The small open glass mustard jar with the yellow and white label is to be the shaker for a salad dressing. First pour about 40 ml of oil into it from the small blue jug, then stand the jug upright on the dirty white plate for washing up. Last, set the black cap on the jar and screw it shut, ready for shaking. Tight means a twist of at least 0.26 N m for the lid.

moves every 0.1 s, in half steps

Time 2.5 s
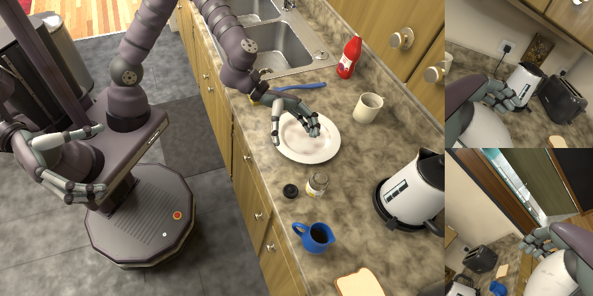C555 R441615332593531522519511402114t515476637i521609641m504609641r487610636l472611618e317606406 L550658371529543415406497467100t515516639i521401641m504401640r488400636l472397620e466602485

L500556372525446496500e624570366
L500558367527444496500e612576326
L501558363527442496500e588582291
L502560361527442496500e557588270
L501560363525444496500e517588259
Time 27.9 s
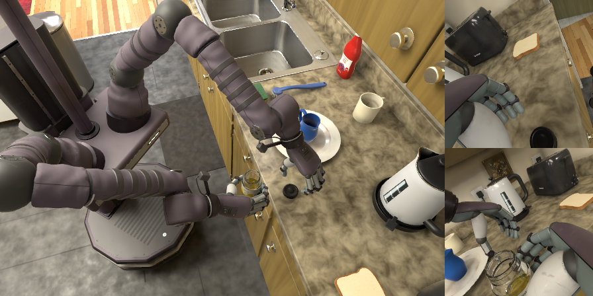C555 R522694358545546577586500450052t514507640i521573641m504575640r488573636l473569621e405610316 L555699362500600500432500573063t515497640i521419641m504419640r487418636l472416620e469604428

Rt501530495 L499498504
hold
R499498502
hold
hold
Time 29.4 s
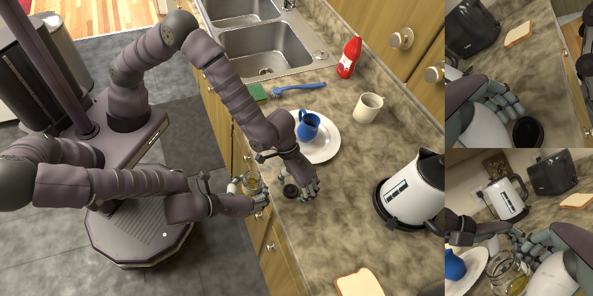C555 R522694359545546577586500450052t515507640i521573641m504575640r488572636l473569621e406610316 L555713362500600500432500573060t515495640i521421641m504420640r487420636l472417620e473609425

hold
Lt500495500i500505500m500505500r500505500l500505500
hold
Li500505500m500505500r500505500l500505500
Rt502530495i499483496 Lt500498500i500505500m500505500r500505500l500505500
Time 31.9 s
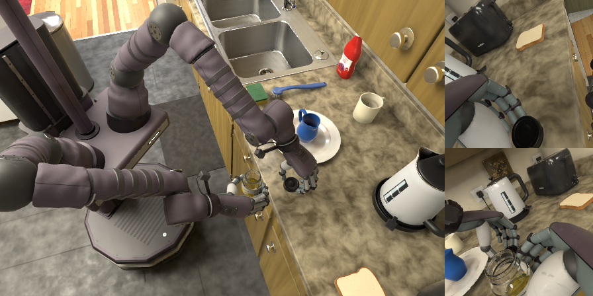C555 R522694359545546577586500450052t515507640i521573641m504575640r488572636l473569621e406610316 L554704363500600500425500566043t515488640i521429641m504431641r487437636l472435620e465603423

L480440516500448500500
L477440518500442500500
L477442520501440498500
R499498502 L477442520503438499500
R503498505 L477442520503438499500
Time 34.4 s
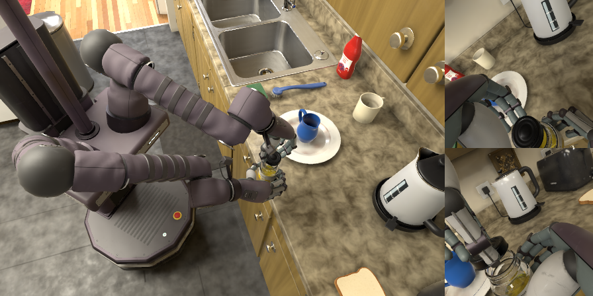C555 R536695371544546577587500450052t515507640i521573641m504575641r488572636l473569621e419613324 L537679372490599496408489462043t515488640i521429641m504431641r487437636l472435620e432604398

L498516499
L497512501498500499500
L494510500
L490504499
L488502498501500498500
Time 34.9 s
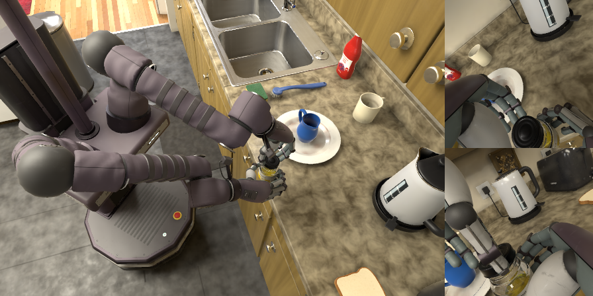C555 R536695371544546577587500450052t515507640i521573641m504575641r488572636l473569621e419613324 L536682371489599495408488462043t515488640i521429641m504431641r487437636l472435620e432604397

L488500498502500494500
L491502495505500491500
L494504494506500487500
L497506497507500485500
L497506501505500485500
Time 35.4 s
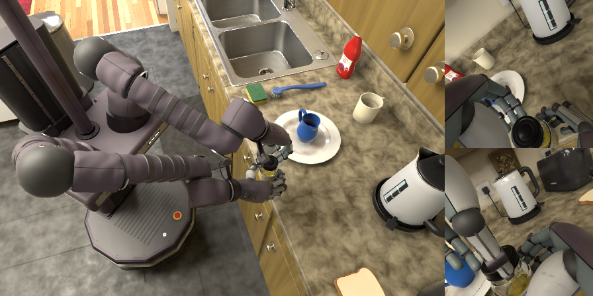C555 R536695371544545577587500450052t514507640i521573641m504575641r488573636l473569621e419613324 L535682370494600498408494462043t515488640i521429641m504431641r487437636l472435620e427607394

L499504504
L500502506
hold
hold
L499500504
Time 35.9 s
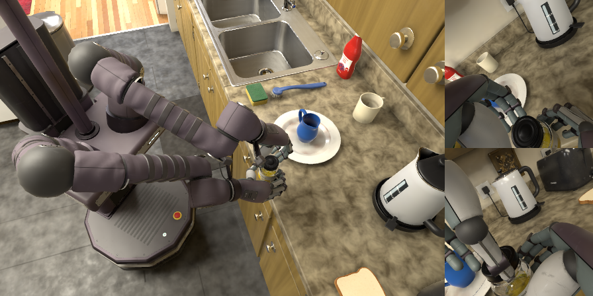C555 R536695371544546577587501450052t515507640i521573641m504575641r488572636l473569621e419613324 L535683371500600500408500462043t515488640i521429641m504431641r487437636l472435620e424608392

hold
hold
Rt502530494r500494498 L499500502500540500500
L499500502500582500500
L499500502500612500500
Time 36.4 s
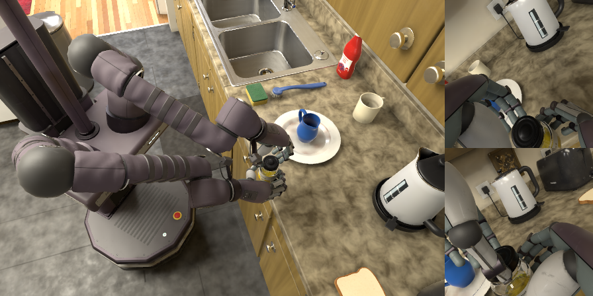C555 R536696371544546577587501450051t516508640i521573641m504575641r487572636l473569621e420613324 L536683371500600500402500481043t516488640i521429641m504431640r487437636l472435620e425603397

L497502501500618500500
L497502501500612500500
L496502501498604499500
L496498501498596499500e610478650
L497496503498592499500e601500622
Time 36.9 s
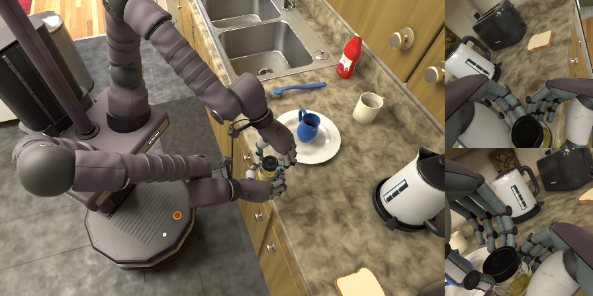C555 R536696371544546577587501450051t515508640i521573641m504575641r487572636l473569621e420613324 L535684371499600501420499559043t516487640i521429641m504431640r487437636l472435620e444589430

L497496501498590499500e591516593
L497498501497592501500
L497498501497596501500
R498496499500500500500 L497498501497602501500
L496500501497610501500t500472494i499520494
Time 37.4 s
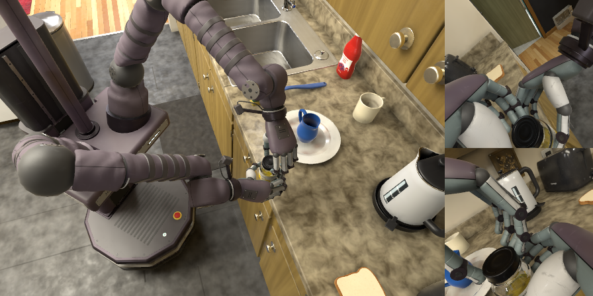C555 R536695371544546577587500450051t515508640i521573641m504575641r487573636l473569621e419613324 L535684371501600502478499597043t516487640i521429641m504431640r487437636l472435620e463594446

L496500501497616503500
L496500501499622504500
L495500503499622504500e581588447
L495500503499622502500
L495500503499610502500t501481497i499513497m500507497
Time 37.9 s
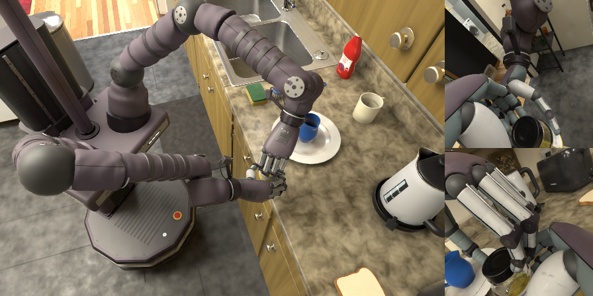C555 R536695371545546577587500450051t515508640i521573641m504575641r487572636l473569621e419613324 L535683371501600500563499578043t514488640i521430641m504431641r487437636l472435620e481611440

L495500503499572502500t500496500i500503500m500502500
L497500503501534503500t500501500i500498500m500498500r500498500l500498500
R497498501 Lt500503500i500496500m500496500r500496500l500496500
Lt501505500i500493500m500493500r500491500l500491500
Lt501506500i500493500m500492500r500488500l500488500
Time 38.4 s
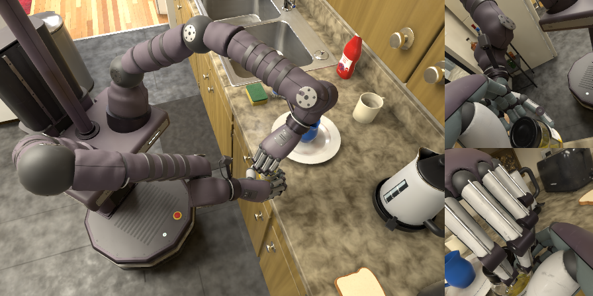C555 R536695371545546577587500450051t516508640i521573641m504575641r487572636l473569621e419613324 L535684371500600500584500554051t514492640i521425641m504427641r487433636l472430621e485618434

Lt501503500i500497500m500495500r500489500l500489500
hold
L498498499500488500500t500498500m500501500
L496498499498450499500
L498498499500412500500t500499500
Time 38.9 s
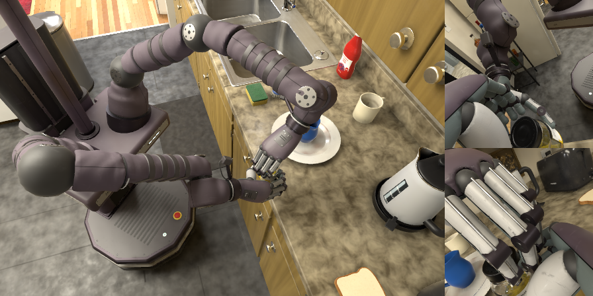C555 R536695371544546577587500450051t516508640i521573641m504575641r487572636l473569621e419613324 L535684371500600500582500558057t515494640i521422641m504422641r487422636l472420621e484616435

L497496501498386499500
L497496501498378499500
L497496501498374499500
L497498501498378499500
Rt500529495i498482495m501489497r501495499 L499498502498386499500
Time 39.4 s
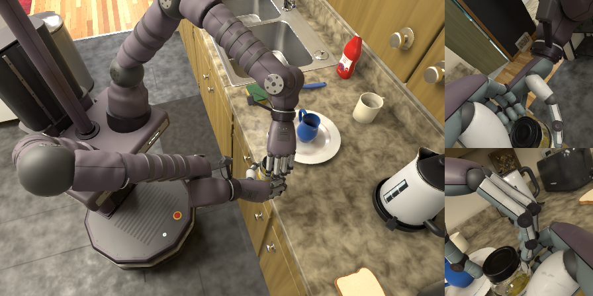C555 R536695371544546577587500450051t516508640i521573641m504575641r487572636l473569621e419613324 L535684371499600501501499600057t515494640i521422641m504423641r487422636l472419621e469598447

L499498502499396497500
L497496501499404497500
L498496499499412497500
L498496499501416498500
L498498499501414498500
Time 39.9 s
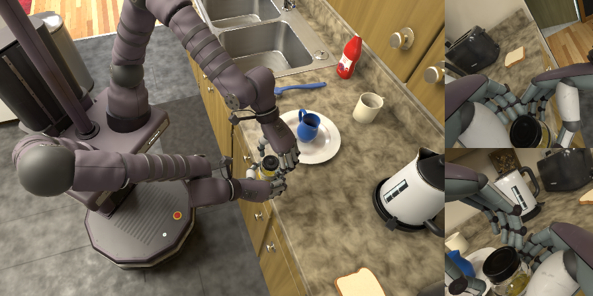C555 R536695371544546577587500450051t516508640i520573641m504575641r488572636l473569621e419613324 L535684371499600500439499579057t515494640i521422641m504423641r487422636l472419621e451589438

L498496499501410498500
L498492499501404496500
Rt499530495 L500490500501394496500
L500488500501392496500
L498490499501422496500e435574377
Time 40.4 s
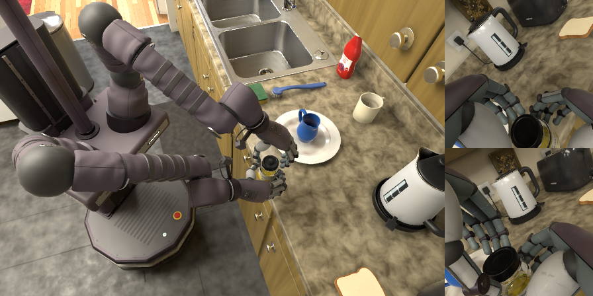C555 R536695371544545577587500450051t515508640i520573641m504575641r488572636l473569621e419613324 L535684371498600500402498518057t515494640i521422641m504423641r487422636l472419621e429597406

L498494499501458496500e468548432
hold
Lt500495500i500506500m500506500r500505500l500505500
hold
Li500506500m500506500r500505500l500505500
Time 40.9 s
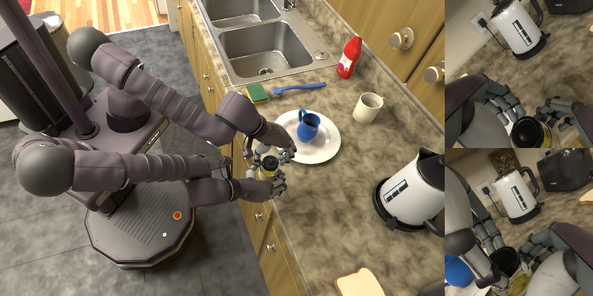C555 R536695371544546577587500450052t515508640i520573641m504575641r488572636l473569621e419613324 L535684371500600500400500492049t515491640i521427641m504427641r487426636l472423621e424602398

Lt500502500i500506500m500506500r500505500l500505500
Li500501500m500506500r500505500l500505500
L497498501m500506500r500505500l500505500
Lt501494500i500504499m500501499r500506500l500506500
Lt501482498i499511497m500503498r500505500l500505500
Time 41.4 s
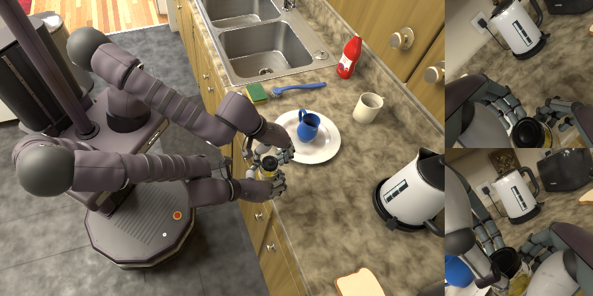C555 R536695371544546577587500450052t514507640i520573641m504575641r488573636l473569621e419613324 L535684371500600500400500492047t515493640i521429641m504433641r487433636l472431621e424602398

Lt502472496i499516496m500506497
Lt502471495i499517495m500508497
Lt502470494i499519495m501510497r500502500l500503500
Lm501511497r500503500
hold
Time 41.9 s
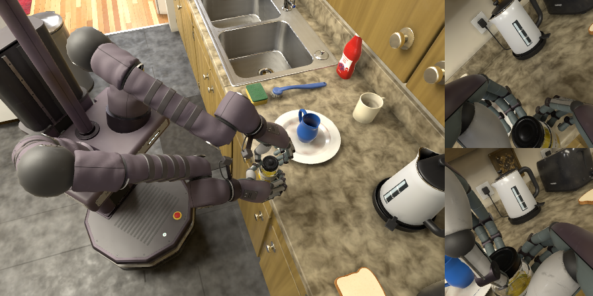C555 R536695371544545577587500450052t514508640i520573641m504575641r488573636l473569621e419613324 L535684371500600500400500492043t514488640i521430641m504432641r487438636l472436621e424602398

Li499520494r500501500
hold
hold
L499498502500538500500
L499500502501574503500
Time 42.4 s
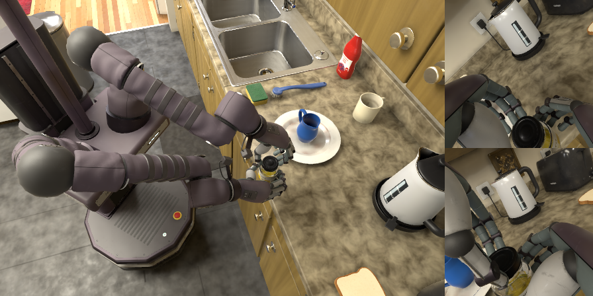C555 R536695371544545577587500450052t514508640i520573641m504575641r488572636l473569621e419613324 L535684371500600500400500493043t515489640i521430641m504432641r487439636l472437621e425601400

L499502504499600502500
Rt502530495i500483496m500489497 L497502501499606502500
L497498501498602499500
L497496501498596499500e608488639
L497494503496592499500e596508605
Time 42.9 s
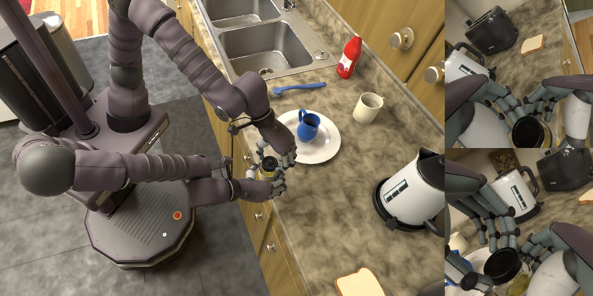C555 R536696371544546577587500450051t514507640i521573641m504575641r488573636l473569621e420613324 L535684371499600501425499566043t515488640i521430641m504432641r487439636l472437621e446589432

L496496501498592499500
R498496499 L496496501496588501500
L497496501497572501500
L497498501497558501500
L496498499497548501500
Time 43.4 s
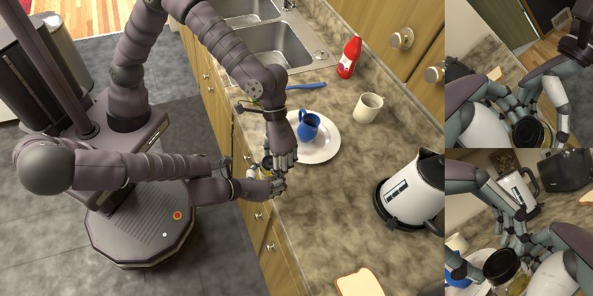C555 R536695371545546577587500450052t514507640i521573641m504575641r488572636l473569621e419613324 L535684371501600501475499597043t516488640i521430641m504432641r487439636l472437621e462594445

L496498501497544501500
L496498501497544501500
L496500501499542502500
L496500501499532502500t497472494
L496498501500524500500
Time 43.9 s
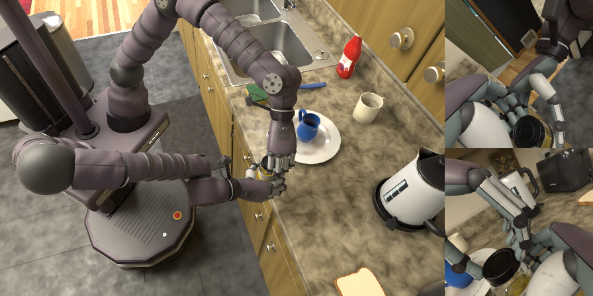C555 R536695371545546577586500449051t515507640i521572641m504574640r488572636l473569621e419613325 L535684371500600500506500600042t519488640i521429641m503433641r487439636l472437621e469599445

Rt502531494r500497500 L496498501498518499500
R497498501500500500500 L497498501500496500500
Lt494472494m501510496
hold
hold
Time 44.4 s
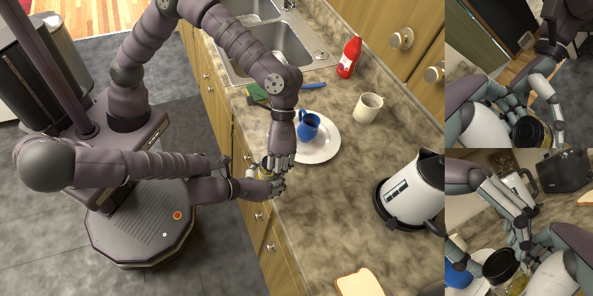C555 R536695371546546576586499449051t516507640i521572641m504574640r488572636l473569621e420612326 L535684371500600501507499600042t517488640i521430641m503433641r487439636l472437621e469599445

hold
Lt497481497i500513496m501507497
Lt499496500i500503500m500502500
Lt500502500i500499500m500499500r500498500l500498500
Lt500504500i500497500m500497500r500496500l500496500
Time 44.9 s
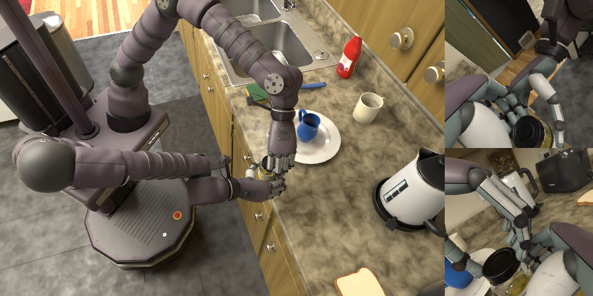C555 R536696371546546576586499449051t516507640i521572641m504574640r488572636l473569621e420612326 L535684371500600501507499600045t517490640i521428642m503432642r487439636l472436621e469599445

R498496499 Lt499506499i500494499m500491499r500491500l500491500
Lt499507500i500493499m501489499r500488500l500485500
Lt499502500i500496499r500488500
Li500499500m501498500r500491500l500492500
Lt499497500i500501500
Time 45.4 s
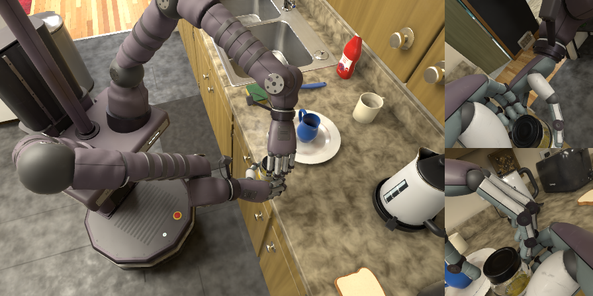C555 R536695371545546577586500449051t516507640i521573641m504575641r488572636l473569621e419613325 L535684371500600500507500600060t516496639i521421640m504420641r487425636l472421621e469599445

Rt500530494i499483495r500495499 Li500501500
R500498500 L498496499t500506500i500494500m500494499r500493500l500493500
R509498499500504500500 L498490499t500507500
R522498497500508500500 L497482503
R540500494500516500500 L499470515496496501500m500499500
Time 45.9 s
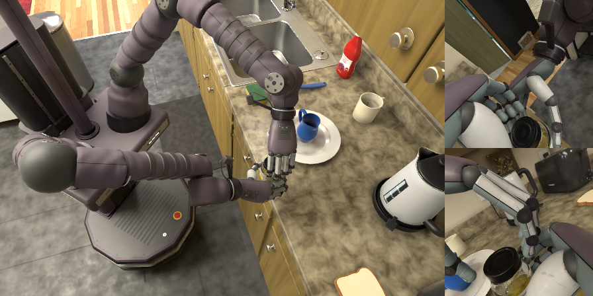C555 R537695370547546576585500448051t516508640i521573641m504575641r487572636l473569621e421613326 L535683371500600500507500600069t515500639i521416641m504415640r487415636l472413621e469599445

R560500490500522500500 L503462530494492500500
R582502487500530500500 L505454554489486501500
R598502484500536500500 L509448575485480501500
R606506485500540500500t499530494 L512448597478472503500
R604506484500540500500 L514454606476468503500
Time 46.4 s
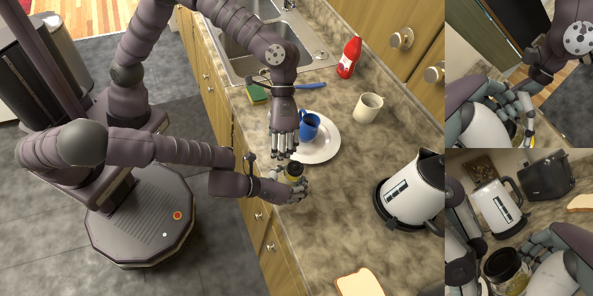C555 R556697366562545564572501430051t516508640i521573641m504575641r487572636l473569621e433615342 L537673382500600491495509599070t515500639i521416641m504416640r487415636l472413621e464594456

R593512487500534500500 L513462601478470503500
R575520489499528497500 L510470585480476502500
R553528492499520497500 L507478561487482502500
R534532494498514499500 L501486540491488501500
R516530497500508500500 L498492518
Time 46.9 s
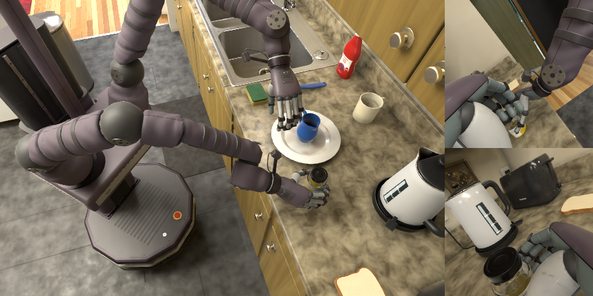C555 R573702364573545551557500418051t515508640i521573641m504575641r487572636l473569621e445625360 L540667399501597477478522595070t515500639i521416641m504416640r487415636l472413621e456591468

R503526497 L497496508
R499518497
R496512499t499520497i500489497m500493498r501497499
Rt500505500i500497500m500498500r500499500
Rt500498500i500501500m500501500r500502500l500502500
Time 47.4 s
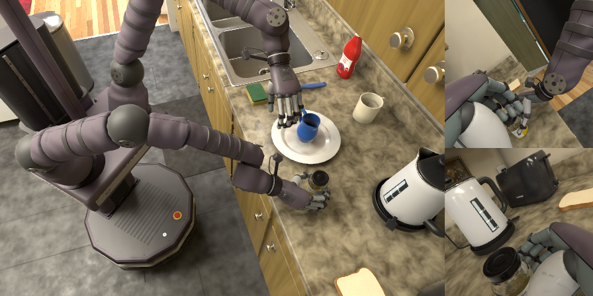C555 R574706363574545550555500417052t515507640i521573641m504575641r488572636l473569621e446628361 L540667400501597477477523595070t515500639i521416641m504416640r487415636l472413621e456591469

Rt500496500i500503500m500503500r500503500l500504500
Rt500495500i500507500m500507500r500507500l500509500 L498498499
Rt500492499i500512499m500511499r500512500l500514500
Rt500495499i500508499m500507499l500514500
Rm500502500r500505500
